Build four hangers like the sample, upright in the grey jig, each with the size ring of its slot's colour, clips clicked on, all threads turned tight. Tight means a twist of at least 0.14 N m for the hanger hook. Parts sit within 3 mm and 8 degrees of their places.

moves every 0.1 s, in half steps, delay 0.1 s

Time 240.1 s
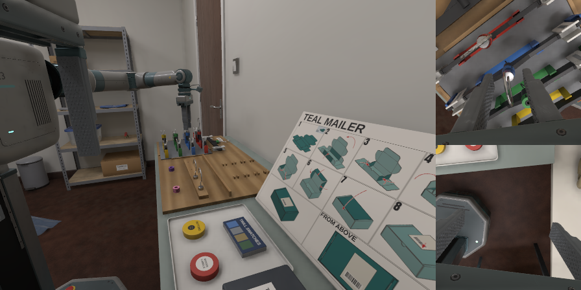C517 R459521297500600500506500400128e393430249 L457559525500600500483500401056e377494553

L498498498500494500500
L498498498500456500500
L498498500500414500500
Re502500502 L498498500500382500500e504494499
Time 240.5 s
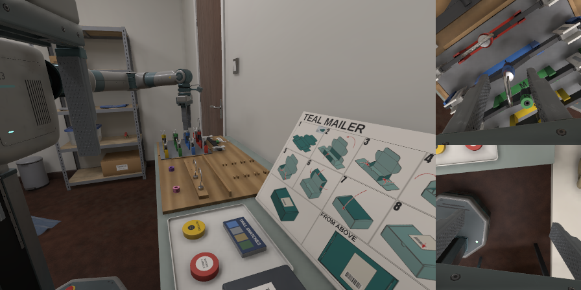C517 R459521297500600500506500400128e393430249 L457559525500600500494500400056e377495553

L498498500500370500500
L498498498500366500500
L498498498500366500500
L498498498500366500500
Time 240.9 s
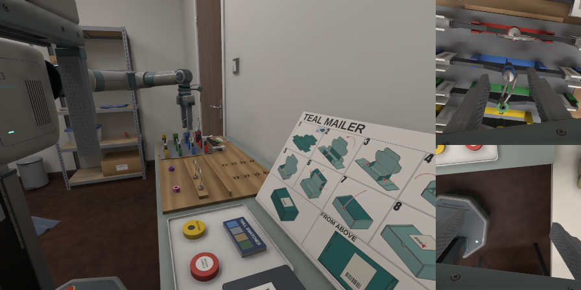C517 R459521297500600500506500400128e393430249 L457559525500600500563500422056e377494553

L498498498500366498500
L498498498500366498500
Re502500502 L498498498500366498500e502496500
L498498500498364500500
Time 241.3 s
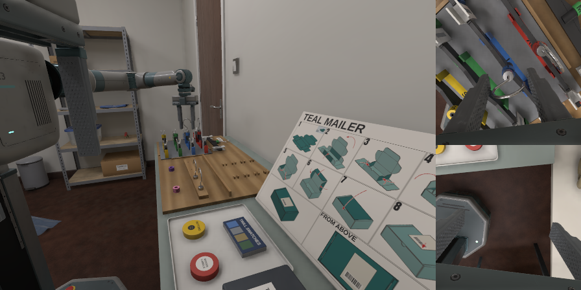C517 R459521297500600500506500400128e393430249 L457559525500600501599500488056e377495553

L498498500498364500500
L498498498498364500500
L498496498500366500500
L498498498500366500500
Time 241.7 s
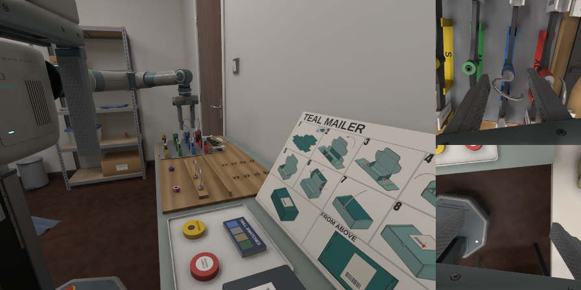C517 R459521297500600500506500400128e393430249 L457559525500600500579500562056e377494553

L498498498500366500500
Re504502501 L498498498500366500500e502496500
L500498498500366500500
L500496498500366500500
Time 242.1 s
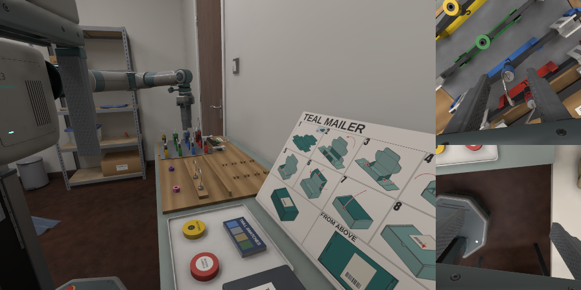C517 R459521297500600500506500400128e393430249 L457559525500600500513500599056e377495553

L498498498500366500500
L498498498500366500500
L498498498500364500500
L498498498500364500500e504498501
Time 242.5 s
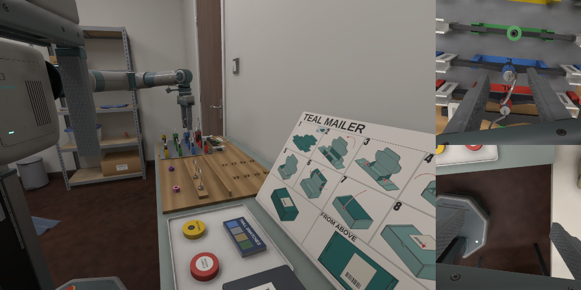C517 R459521297500600500506500400128e393431249 L457559525500600500440500580056e377494553

L498498500500364500500
L498498500500366500500
L498498498500366500500
L498498498500366500500
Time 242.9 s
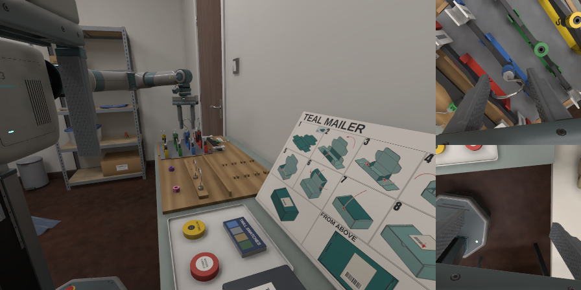C517 R459521297500600500506500400128e393430249 L457559525500600500401500514056e376494553

Re502500502 L500498498500370500500e506496499
L498498498500394500500
L498498498500422500500
L498498498500456500500
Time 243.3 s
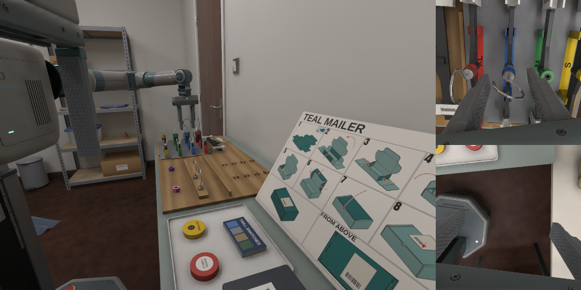C517 R459521297500600500506500400128e393430249 L457559525500600500415500447056e376494553

hold
hold
L498496500500498500460
L498496498500500500460
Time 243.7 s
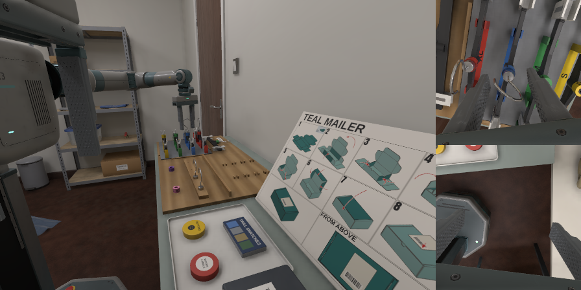C517 R459521297500600500506500400128e393430249 L457559525500600500423500436056e376494553

L498498498500500500460
L498498498500500500480
hold
hold
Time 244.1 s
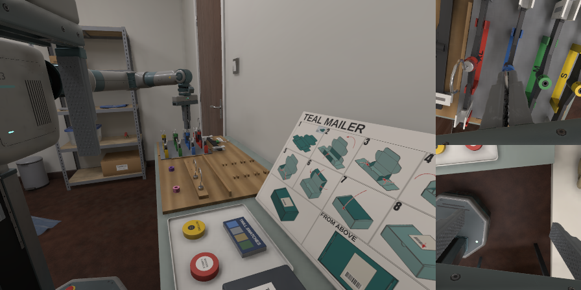C517 R459521297500600500506500400128e393430249 L457559525500600500423500436003e376494553

hold
hold
L498498498500542500500
L498498498500584500500
L498498498500618500500
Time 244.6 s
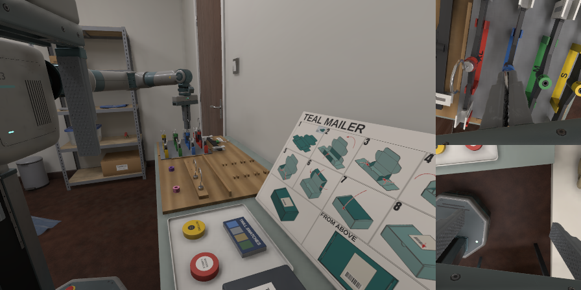C517 R459521297500600500506500400128e393430249 L457559525500600500421500439003e377494553

L498498498500628500500
L498498498500630500500
L498498498500630500500e504498501
L498498498500630500500
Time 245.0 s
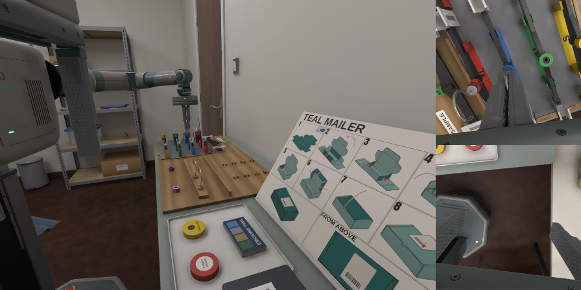C517 R459521297500600500506500400128e393430249 L457559525500600500400500504003e377495553

L498498498500630500500
L498498498500630500500
L498498498500630498500
L498498498500630498500
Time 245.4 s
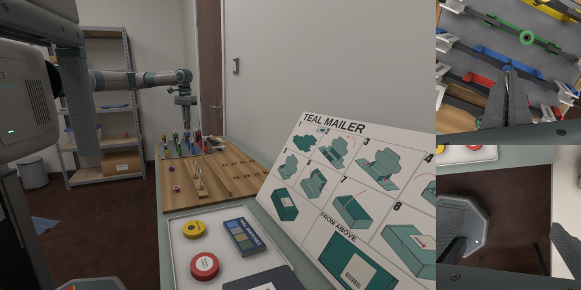C517 R459521297500600500506500400128e393430249 L457559525500600500430500571003e377494553

Re502500502 L498498498500630498500e502496500
L500498500500630500500
L500498500500630500500
L500498498500630500500
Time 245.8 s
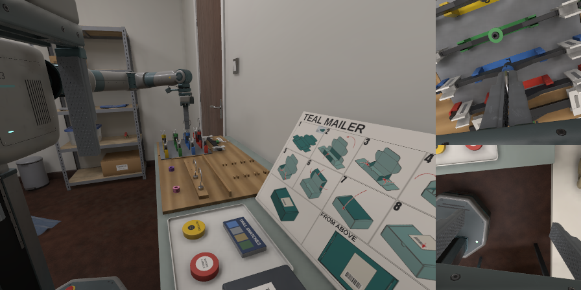C517 R459521297500600500506500400128e393430249 L457559525500600500497500600003e377494553

L498498498500630498500
L498498498500630498500
L498498498500626500500
Re502500502 L498498498500604500500e504496499
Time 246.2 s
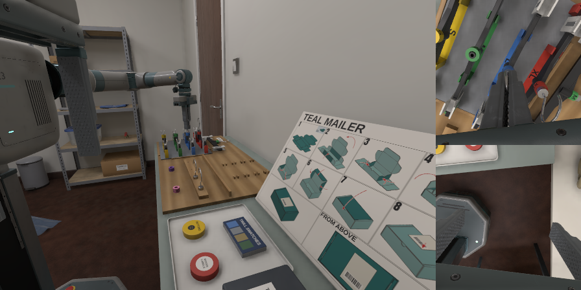C517 R459521297500600500506500400128e393430249 L457559525500600500566500575003e377495553

L500498498500576500500
L500498498500544500500
L498498498500522500500
hold
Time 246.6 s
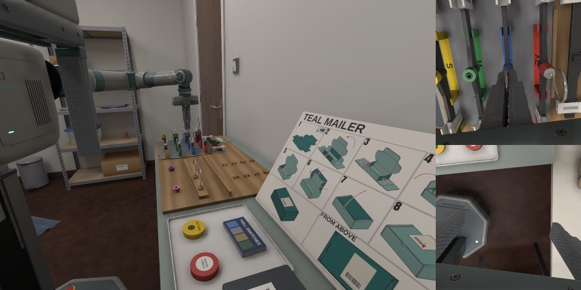C517 R459521297500600500506500400128e393430249 L457559525500600500594500535003e377494553

hold
hold
L498498498500502500519
hold
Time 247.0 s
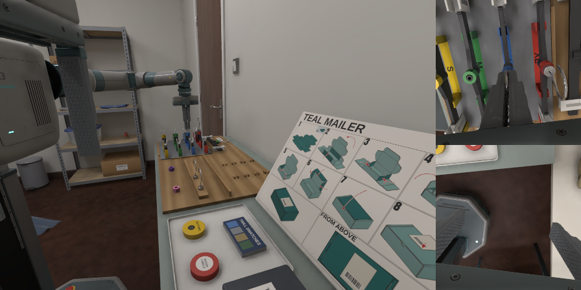C517 R459521297500600500506500400128e393430249 L457559525500600500595500532003e377494553

hold
hold
L498496498
L498480498
L500458498
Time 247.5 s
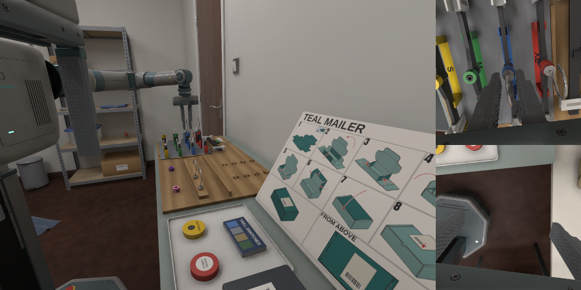C517 R459521297500600500506500400128e393430249 L457559525500600500595500531022e377494553

L501428494
L502408483
L508406453
L514420419
